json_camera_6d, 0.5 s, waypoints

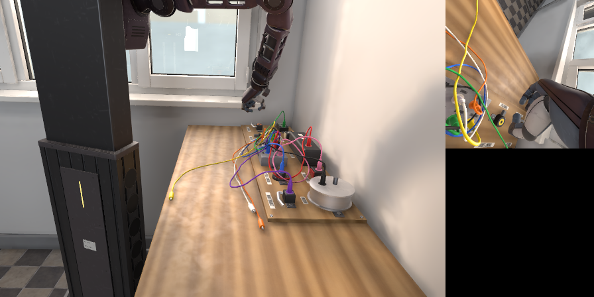R 127 -142 1102, 42 61 68, -89 12 44, 11, tips 14 23 90, 14 56 92, 5 37 62, -8 34 55, -18 32 50. Base. Camera 420, 3 -93 -36
{"arm": {"position": [0.127, -0.142, 1.102], "rotation": [-0.192, 0.786, -0.588, -0.888, 0.116, 0.445], "gripper": 0.011, "thumb": [0.014, 0.023, 0.090], "index": [0.014, 0.056, 0.092], "middle": [0.005, 0.037, 0.062], "ring": [-0.008, 0.034, 0.055], "little": [-0.018, 0.032, 0.050]}, "base": [0.000, 0.000, 0.000]}

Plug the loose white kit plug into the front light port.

{"arm": {"position": [0.147, -0.043, 0.788], "rotation": [-0.346, 0.039, -0.937, -0.866, 0.372, 0.335], "gripper": 0.011, "thumb": [0.015, 0.022, 0.091], "index": [0.014, 0.056, 0.092], "middle": [0.005, 0.036, 0.062], "ring": [-0.008, 0.034, 0.055], "little": [-0.018, 0.033, 0.049]}, "base": [0.000, 0.000, 0.000]}
